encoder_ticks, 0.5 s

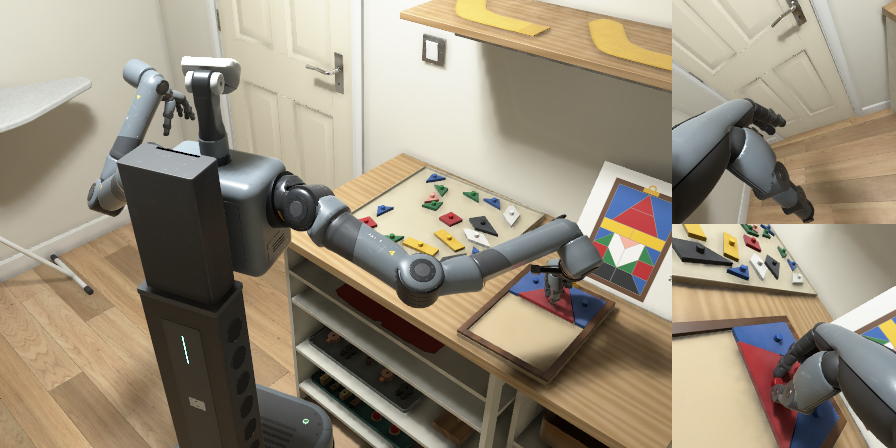R joints -27 69 42 69 99 -78 -60, 303 -742 46, -1 -1 -100, 96 28 -1, 1, tips 17 32 123, 24 57 125, 6 44 70, -13 41 62. L joints 8 49 31 131 58 -108 16, 451 426 228, 0 0 -100, -100 0 0, 96, tips 17 13 122, 29 -106 123, 6 -107 125, -18 -107 121. Torso joints 575. Base. Camera -999 -796 1105, 74 36 -57, 42 -91 -3
1745,2830,2525,2831,3176,1164,1367,1,17,32,123,24,57,125,6,44,70,-13,41,62,2134,2604,2401,3537,2705,817,2228,96,17,13,122,29,-106,123,6,-107,125,-18,-107,121,575,0,0,2048

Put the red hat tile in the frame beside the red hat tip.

1765,2834,2506,2814,3173,1168,1361,0,18,36,122,24,53,124,6,44,70,-13,41,62,2134,2604,2401,3537,2705,817,2229,96,17,13,122,29,-106,123,6,-107,125,-18,-107,121,575,0,0,2048
